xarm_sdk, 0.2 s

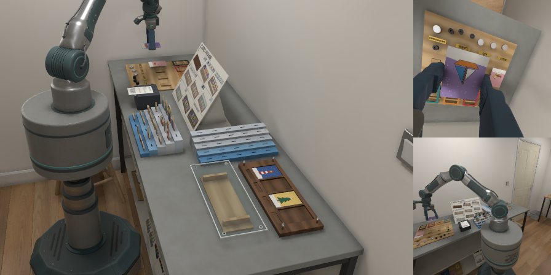R 350 609 196, -3 19 -98, -12 97 19, 71. Base. Camera 351 -1638 974, 12 85 -52, 99 -12 3
arm.set_servo_cartesian([349.8, 609.1, 195.5, 169.1, -0.3, -172.9])
arm.set_gripper_position(668)
base.move(0.0, 0.0, 0.0)

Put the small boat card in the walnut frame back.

arm.set_servo_cartesian([345.3, 603.1, 197.9, 169.3, -0.4, -172.9])
arm.set_gripper_position(651)
base.move(0.0, 0.1, 0.0)
